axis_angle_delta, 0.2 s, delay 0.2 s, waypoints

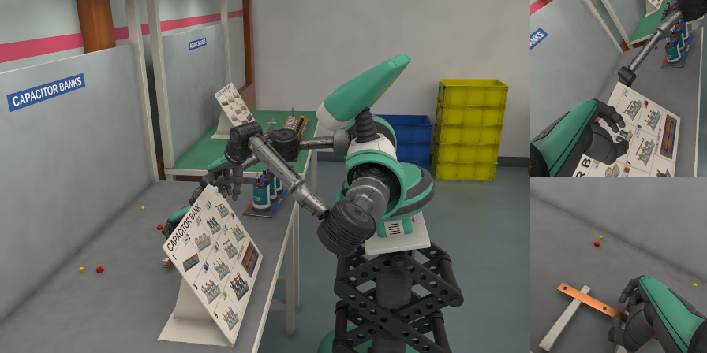R 676 130 31, 0 25 -97, 100 1 0, 12, tips 17 28 107, 17 67 108, 6 43 74, -10 40 66, -22 39 60. L 448 277 282, 0 -1 -100, -76 65 0, 20, tips 15 -29 124, 24 -65 125, 6 -64 125, -10 -40 66, -21 -39 59. Base. Camera 119 1428 784, 18 -92 -36, -98 -19 -3

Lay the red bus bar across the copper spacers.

right position: 0.1 0.0 -2.3; rotation: -0.56 -0.64 0.53 0.9; gripper: 1.2; thumb: 0.0 0.0 0.0; index: 0.0 0.0 0.0; middle: 0.0 0.0 0.0; little: 0.0 0.0 0.0
left position: 0.0 0.0 0.0; gripper: 2.0; thumb: -0.1 0.0 0.0; index: 0.0 0.0 0.0; middle: 0.0 0.0 0.0; ring: 0.0 0.0 0.0; little: 0.0 0.0 0.0
base: 0.0 0.0 0.0
